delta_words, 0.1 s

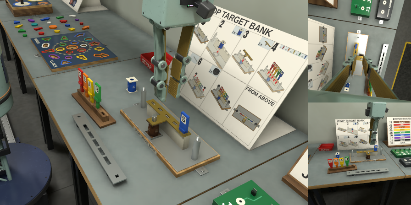R 51 343 599, -2 100 1, -85 -1 -53, 26. Base. Camera 506, 3 54 84, 100 -6 0

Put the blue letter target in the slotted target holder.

R right 36 down 12 near 20 tipnear 1 cw 1 tipright 1 B500500500
